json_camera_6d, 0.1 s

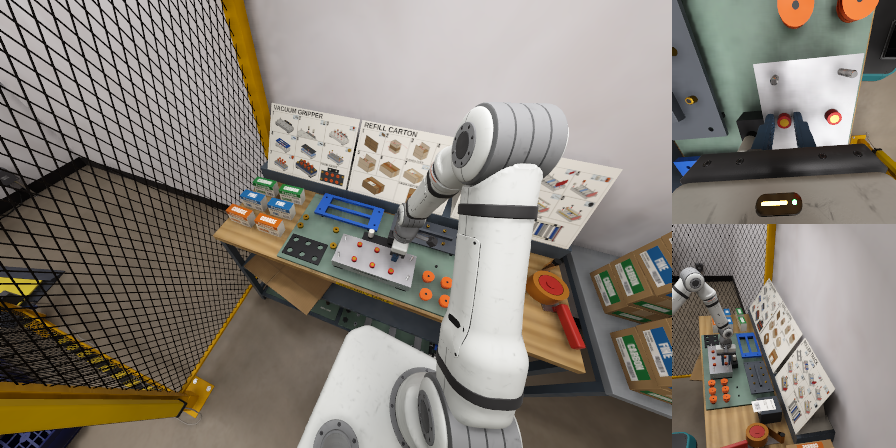R 219 113 825, 0 62 79, -37 73 -58, 27. Base. Camera 1573, 0 -62 -79
{"arm": {"position": [0.219, 0.113, 0.825], "rotation": [0.930, 0.288, -0.227, -0.366, 0.731, -0.576], "gripper": 0.027}, "base": [0.000, 0.000, 0.000]}

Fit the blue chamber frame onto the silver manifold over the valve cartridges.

{"arm": {"position": [0.219, 0.110, 0.822], "rotation": [0.930, 0.288, -0.227, -0.366, 0.731, -0.576], "gripper": 0.033}, "base": [0.000, 0.000, 0.000]}
